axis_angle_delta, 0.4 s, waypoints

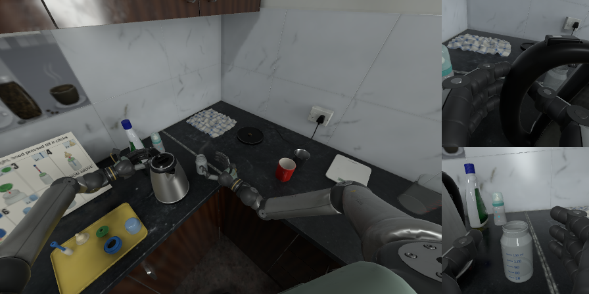R 653 -132 115, 86 49 12, 49 -87 0, 79, tips 0 -49 145, 23 48 147, 0 48 147, -23 48 147. L 744 131 148, 47 -88 -9, -87 -48 10, 25, tips 0 22 144, 23 -13 146, 0 -21 146, -23 -23 147. Base. Head -17 42. Camera 135 -25 693, 71 -22 -67, -29 -96 0

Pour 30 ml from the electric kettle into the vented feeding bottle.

right position: 0.0 0.0 0.0; rotation: -0.52 0.85 -0.02 0.6; gripper: 8.0; thumb: 0.0 -0.1 0.0; index: 0.0 0.0 0.0; middle: 0.0 0.0 0.0; ring: 0.0 -0.1 0.0
left position: -0.2 0.1 -0.2; rotation: 0.43 -0.90 -0.11 2.3; gripper: 1.0; thumb: 0.0 -3.4 -1.9; index: 0.0 0.8 -0.3; middle: 0.0 2.0 -0.8; ring: 0.0 2.8 -1.1
base: 0.0 0.0 0.0
head: 0.1 -0.1
